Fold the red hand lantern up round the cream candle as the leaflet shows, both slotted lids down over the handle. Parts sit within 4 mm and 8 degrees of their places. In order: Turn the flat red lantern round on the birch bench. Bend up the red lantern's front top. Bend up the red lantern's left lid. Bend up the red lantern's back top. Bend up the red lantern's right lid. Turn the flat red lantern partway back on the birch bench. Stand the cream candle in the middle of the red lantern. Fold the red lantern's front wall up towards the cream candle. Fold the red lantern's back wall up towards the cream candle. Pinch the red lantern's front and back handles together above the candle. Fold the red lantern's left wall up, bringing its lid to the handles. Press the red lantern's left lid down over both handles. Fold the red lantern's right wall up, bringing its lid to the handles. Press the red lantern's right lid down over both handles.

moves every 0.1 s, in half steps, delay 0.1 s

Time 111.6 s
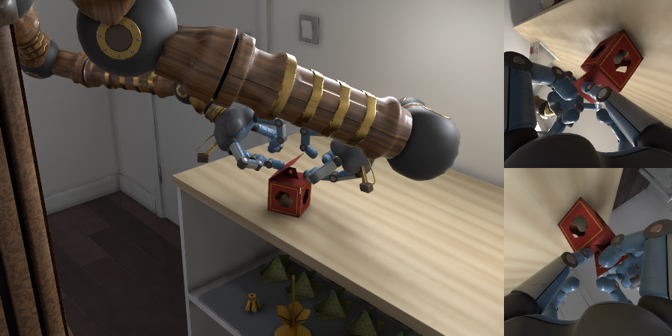C525 R526656580429562533444421526015t500500678i534500632m500534632r466500632e556587457 L508650579574557465448582524011t500496677i534500632m500466632r466500632e357597633

Rt500492504 L498498500t500511505
R498502498 L498496500
R498496498 L498496500t500506503
R498492498 L498498498t500504502
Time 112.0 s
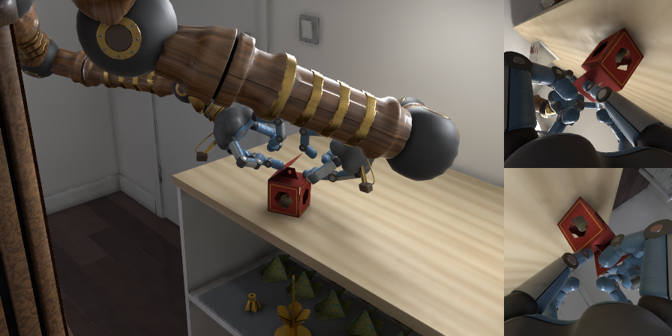C525 R526656580429561533444421526015t500500679i534500632m500534632r466500632e556587457 L508649579574557465448582524017t500502680i534500632m500466632r466500632e356596633

R496490498t500493504 L498498498
R492492499 Lt500504502
R488494501t500497502 Lt500502501
R484498503t500497501
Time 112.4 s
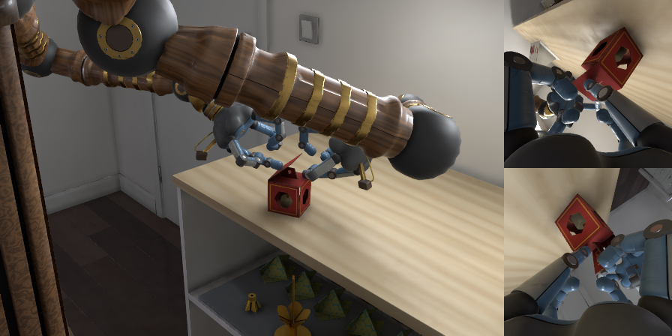C525 R525655580429562533444421526020t500494682i534500632m500534632r466500632e556586457 L507649580574558465448582524018t500503680i534500632m500466632r466500632e356596633

R482500504e501496510
R482500504t500498501 Lt500501500
R486498503t500502499 Lt500501500
R490500501 Lt500499499
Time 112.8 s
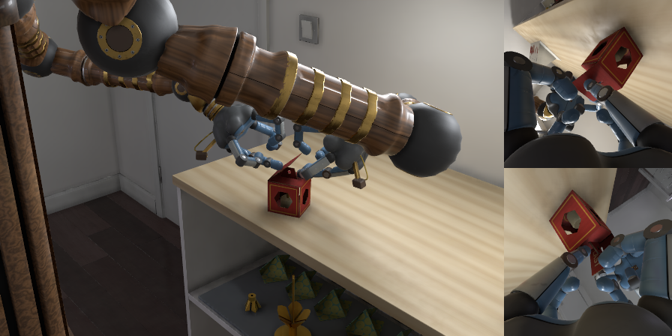C525 R522654581429562533444421526021t500494682i534500632m500534632r466500632e557586457 L507649580574558465448582524018t500503680i534500632m500466632r466500632e356596633

R492500499t500504498
Rt500504498 Lt500498499
R496498498 Lt500498499
R498498498
